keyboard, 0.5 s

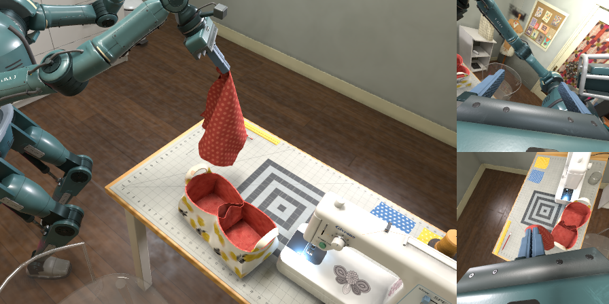R 39 480 795, 63 78 -3, -10 4 -99, 2. L -318 400 1062, -17 13 -98, -95 -27 13, 110. Camera 1708, 7 70 71, 99 -10 0

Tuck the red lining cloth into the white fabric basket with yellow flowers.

R> a16 r20 s72 i2 e4 j3 x2
